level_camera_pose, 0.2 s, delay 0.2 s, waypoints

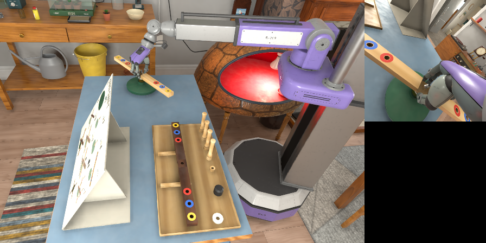R -152 652 1061, 4 100 3, -71 5 -70, 27, tips 15 26 122, 24 68 123, 6 68 122, -8 29 65, -17 31 57. Camera 730, 5 67 74, 100 -8 0
R462663515504600503429505430027t500500500i500500500m500500500r500500500l500500500

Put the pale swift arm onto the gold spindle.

R462664515504600503429505430028t500499500i500501500m500501500r500500499l501499501
